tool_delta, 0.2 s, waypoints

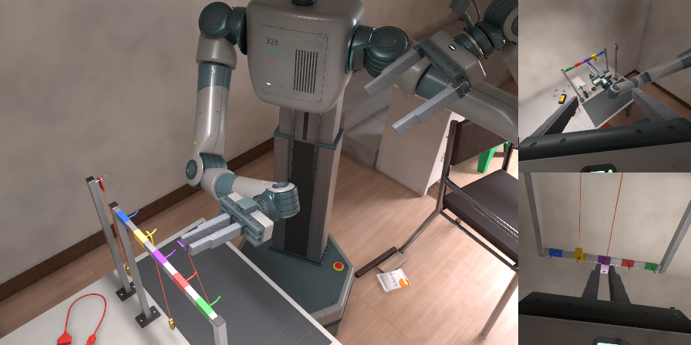R -137 672 566, -74 -18 -65, 66 0 -75, 19. L 243 461 731, -78 61 -14, -19 -1 98, 128. Base. Camera 1089, 0 65 76, 100 0 0

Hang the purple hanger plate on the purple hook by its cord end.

R508496509500499501481 L500500500500500500500 B500500500
